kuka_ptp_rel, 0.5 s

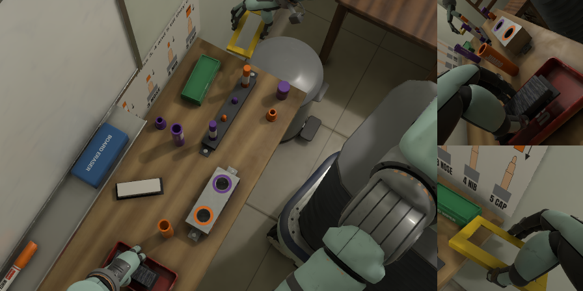R joints 88 43 -106 95 -154 26 -84, 525 -20 60, -11 36 -93, 94 34 2, 54, tips 12 10 104, 17 77 107, 3 76 105. L joints 3 70 2 68 142 -103 -72, 342 551 49, 1 0 -100, -21 98 0, 25, tips 13 -21 104, 18 -59 105, 4 -59 105. Torso joints 224. Base. Camera 136 515 1234, 21 -23 -95, -74 -67 0

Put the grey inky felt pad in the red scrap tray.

R: PTP_REL {A1 -0.02, A2 0.05, A3 0.03, A4 0.07, A5 -0.07, A6 0.04, A7 0.01}
R: GRIP(38.6)
L: PTP_REL {A1 2.46, A2 -3.27, A3 -1.50, A4 -4.47, A5 -2.58, A6 0.06, A7 -3.24}
L: GRIP(25.1)
L: SET_thumb({thumb_x -0.7, thumb_y 11.9, thumb_z 2.7})
L: SET_index({index_x 0.3, index_y -7.6, index_z 2.0})
L: SET_middle({middle_x -0.1, middle_y -5.2, middle_z 1.1})
